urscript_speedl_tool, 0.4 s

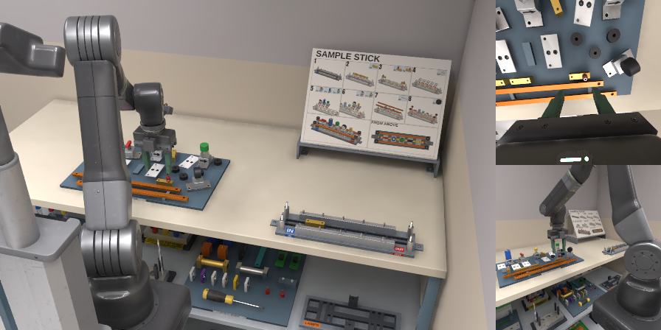R -267 842 1303, 1 100 0, 96 -1 -26, 55. Base. Camera 933, -1 54 84, 100 1 0

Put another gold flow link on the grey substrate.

speedl(in_tool([0.035, -0.261, 0.041, 0.00, 0.00, 0.00]), a=5)
rq_move(127)
set_base([0.000, 0.000, 0.000])
